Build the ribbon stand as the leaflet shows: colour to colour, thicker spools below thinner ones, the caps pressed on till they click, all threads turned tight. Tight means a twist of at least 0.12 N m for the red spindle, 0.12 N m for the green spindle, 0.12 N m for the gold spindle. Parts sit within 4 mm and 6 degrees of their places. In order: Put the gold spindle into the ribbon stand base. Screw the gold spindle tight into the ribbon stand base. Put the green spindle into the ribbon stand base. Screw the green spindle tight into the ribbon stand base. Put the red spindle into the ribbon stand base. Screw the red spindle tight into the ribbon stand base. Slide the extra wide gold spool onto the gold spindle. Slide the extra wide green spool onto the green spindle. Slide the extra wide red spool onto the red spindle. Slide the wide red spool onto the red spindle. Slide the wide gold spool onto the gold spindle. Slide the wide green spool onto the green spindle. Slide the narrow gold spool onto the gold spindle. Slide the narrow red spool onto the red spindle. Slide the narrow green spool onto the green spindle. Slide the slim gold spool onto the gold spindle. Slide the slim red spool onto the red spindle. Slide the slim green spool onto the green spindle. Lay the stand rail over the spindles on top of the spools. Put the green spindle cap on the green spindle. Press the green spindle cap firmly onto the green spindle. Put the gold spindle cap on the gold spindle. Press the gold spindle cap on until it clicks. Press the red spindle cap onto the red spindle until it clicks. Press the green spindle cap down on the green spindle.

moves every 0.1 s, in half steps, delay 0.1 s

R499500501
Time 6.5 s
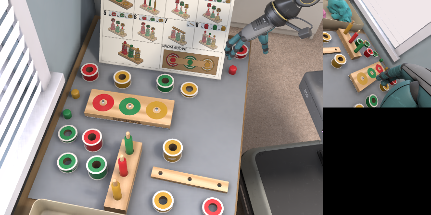C556 R560697431500600500401500485081t513490603i520589604m505590605e662634431

hold
Ri501500500
Rm501500500
Ri502500500m502500500
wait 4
R497500494500498500500i500499500
R489504464500490500500t500506501i500491501m500494500
R479506427500480500500t500511501i500486501m500488500
R469510390500470500500t500512501i500486501m500488500
R463512365500462500500t500512500i500489500m500488500
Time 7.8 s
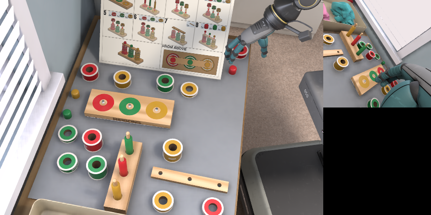C556 R559698426500600500402500480076t513495604i520581605m505584605e661634431

R462514353499458499500t500510500i500496500m500490500
R461516348499458499500t500505500i500496500m500495500
R461516348497458500500i501500500m500499500
R461516348499458501500t500507500i500496500m500498500
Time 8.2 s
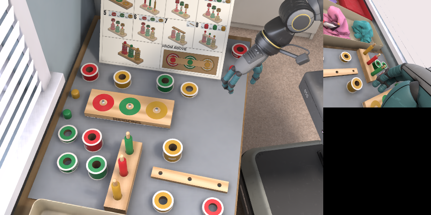C556 R553700400501600501410501457052t513507605i520571606m505572605e646632429

R461514348499458501500t500502500i500499500
R460514347499458501500t500505500i500497500m500496500
R461514346499458501500t500498500i500501500m500499500
R461514346499456501500
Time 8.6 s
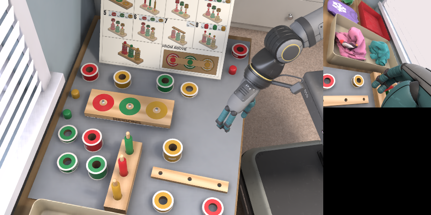C556 R546703374500600501423501436045t513511605i520568606m505569605e631634423

R461514348497458500500t500498500
R461514351497458500500
R463514357497460500500
R466512368499462501500
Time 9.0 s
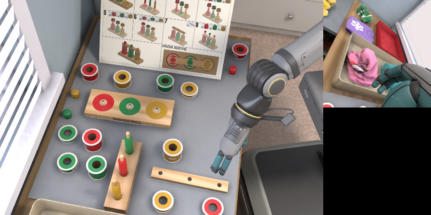C556 R541705352501600501438501421048t513509605i520570606m505569605e619640415

R472510393499470501500
R478508420499478501500
R485504454499486501500
hold
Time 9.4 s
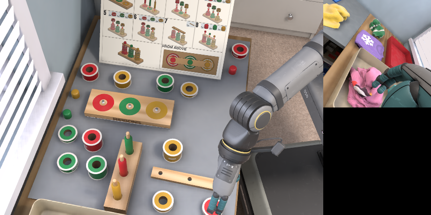C556 R536707331501600501455501411048t513509605i520570606m505569605e606653404

R496500496499498501500
hold
hold
R500498503
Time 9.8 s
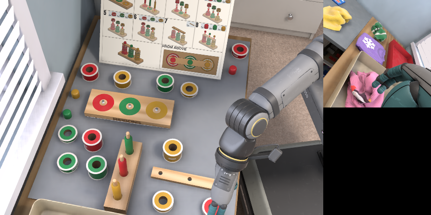C556 R536707330500600500456500410048t513509605i520570606m505569605e605654404

B503502496
B513507484
B527513468
B540518453
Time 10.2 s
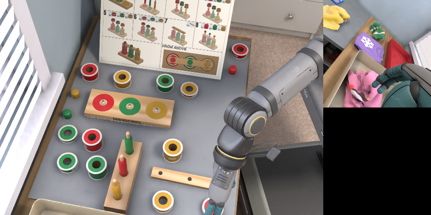C556 R530706332500600500454500411048t513509605i520570606m505569605e599653403

B548522443
B552524437
B552523438
B547521444
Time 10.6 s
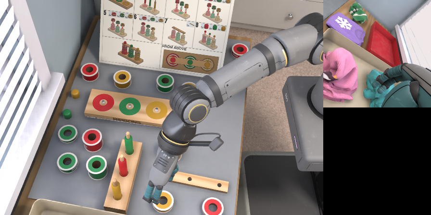C556 R500707341500600500441500419048t513509605i520570606m505569605e582653402

B537517455
B524511471
B510505488
hold
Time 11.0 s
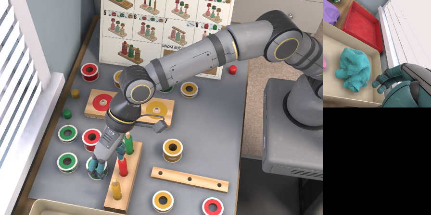C556 R474708355501600500431501428048t513509605i520570606m505569605e563653404

hold
hold
hold
hold
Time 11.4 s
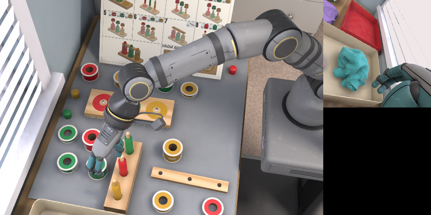C556 R474707355500600500431500428048t513509605i520570606m505569605e563653403

hold
R500504503
R500516503e500518500
R500534503e500536500
R501552501e500552500
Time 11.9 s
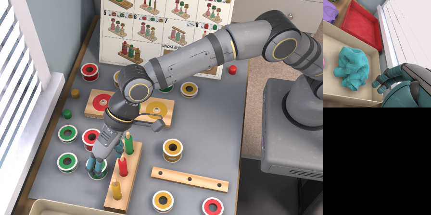C556 R474710355500600500431500428048t513509605i520570606m505569605e563656403

R500564500e500558500
R501564501e500558500
R500562503e499558501
R500558503e500556500
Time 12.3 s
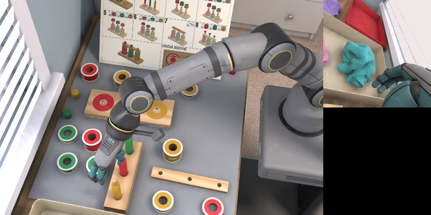C556 R474720354500600500431500428048t513509605i520570606m505569605e563665404

R500550503e500554500
R500538500e501552499
hold
hold
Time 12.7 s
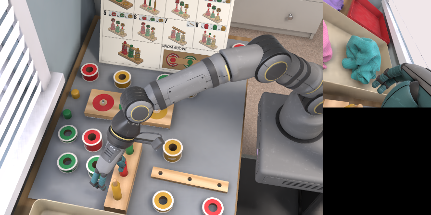C556 R474728354500600500431500428048t513509605i520570606m505569605e563674403

R500500503
hold
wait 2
R501522504t500501500i500499500m500499500
R503546506t500507500i500494500m500493500
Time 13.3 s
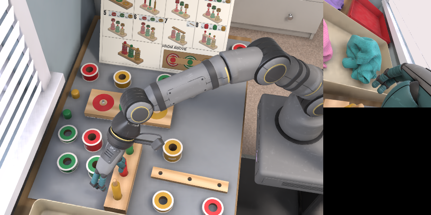C556 R474728354500600500431500428048t513509605i520570606m505569605e563674404

R503564506t500512500i500488500m500488500
R503566506t500512500i500488500m500488500
R501556504t500511500i500487500m500488500
R501542501t500509500i500494500m500494500
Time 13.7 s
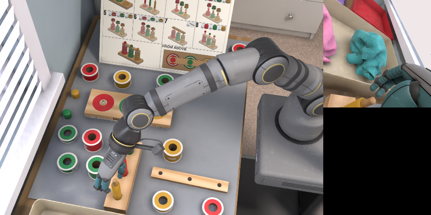C556 R475738355500600500431500428026t513520605i520558606m505558605e562675404

R501526501t500504500i500494500m500494500
R501516501t500500499i500498499m500499499
Rt501504498i499495498m500497498
R499504501t501510497i499493498m500496498
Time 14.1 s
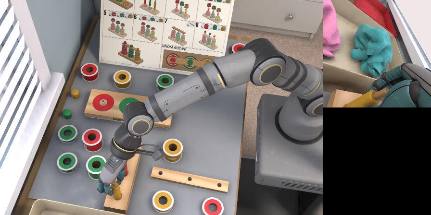C556 R475742355500600500431500428017t512524605i520554606m505552605e561676404

Rt502514496i499493498m500495498
Rt502512497
Rt502512497i498492498m500496499
Rt502510497m500497499
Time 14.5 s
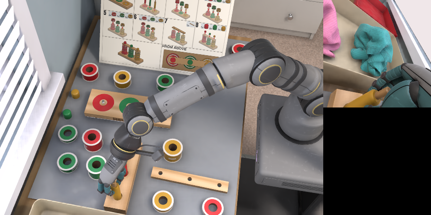C556 R475742355500600500431500428014t512525604i521553605m505550604e561676404

Rt502508498i499493498m500498499
R501498501t502509497
R501482501t502511497i499492498m500497499
R501462501t502510497i499493498m500498499
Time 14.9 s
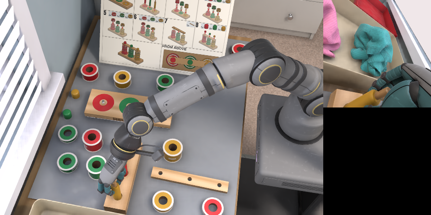C556 R475742355500600500431500428014t512525604i521553605m505550604e561676404

R503438503500496500500t502508498i498494498
R508422506500492500500
R536412521500476500500
R566414542500462500500
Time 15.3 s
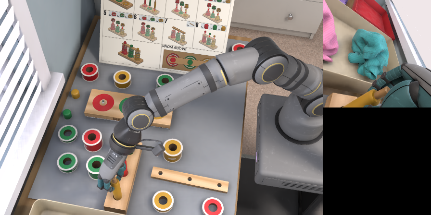C556 R476733355500600500433500426014t513525604i520553606m505549604e564673406

R594424566500450500500
R607440587499442499500t501510497i499492498
R607456605499440499500t501512497m500497499
R600468620499438499500i499491498
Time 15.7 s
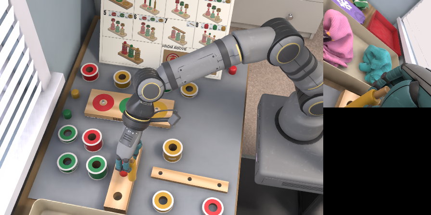C556 R490721366500600500456500410014t513525604i520553606m505549604e575663415

R584478632499438499500
R569486643499438499500i499491497
R548496652500438497500
R530504657500438497500
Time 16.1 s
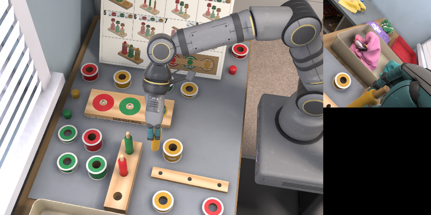C556 R503717388499600500489500401014t513525604i521553606m506549604e581660423

R508518659500438497500
R491532655500438497500
R476550639501442499500
R470564618501446499500
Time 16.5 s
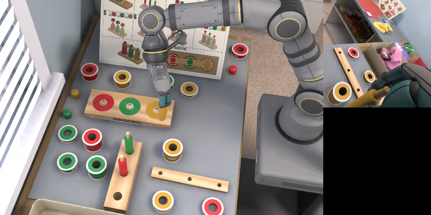C556 R504720413500600500524500403014t512525604i521553606m506549604e571669432

R475568582500456500500
R484564550500468500500
R492544524500480500500t503512496m499496498
Rt503510498i498493498m499497499
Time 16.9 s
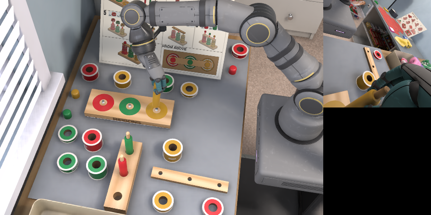C556 R500731426500600499546499411014t512525604i521553606m506549604e562679436

Rt503508498i498494498m500498499
Ri498493498
hold
Rt501508498
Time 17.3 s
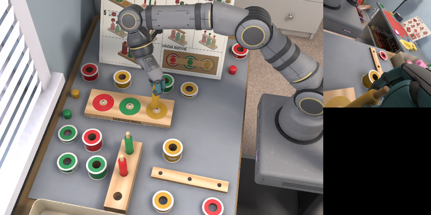C556 R500732427500600500549500413014t514525604i520553606m505549604e561680436

R500500500502500496500
R499504496502500490500
R500510494502500487500
R499512496
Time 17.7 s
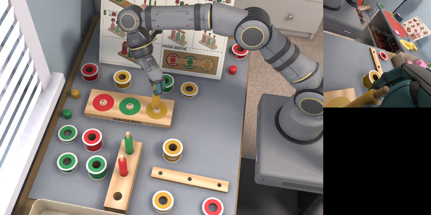C556 R500732427502600500549499413014t514525604i520553606m506549604e560681436

R501514499
R500516500
R500514500
hold
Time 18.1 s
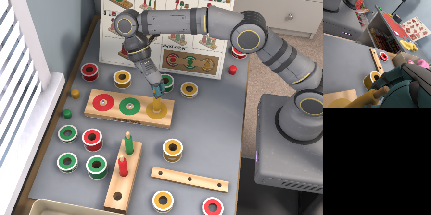C556 R500735426506600501548498413014t514525604i520553606m506549604e559683435

R500504500
Rt500508498i499493498
hold
Rt500509497
R500500503500506500500t500512496i499491497m499497499
R500500503500530500500
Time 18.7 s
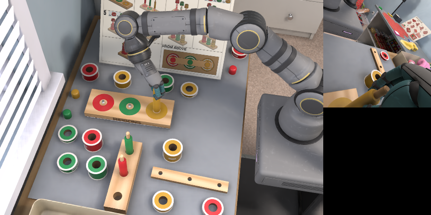C556 R500736426506600501548498413014t514525604i520553606m506549604e559683435

R500500503500562500500
R500500503500594500500t500507499i498493498m500499500
R498500504500616500500i498493498e579418495
R500500506500628500500t502507498
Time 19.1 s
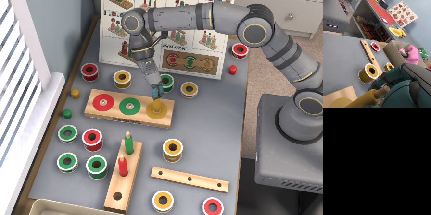C556 R500736426506600499515498401014t512525604i521553605m505549604e567674437

R500500506499634501500t502508498
R500500506499636501500t503510497m500499499
R501500504499636501500t503512497i499493498m500498499
R504502504500636500500t503514496
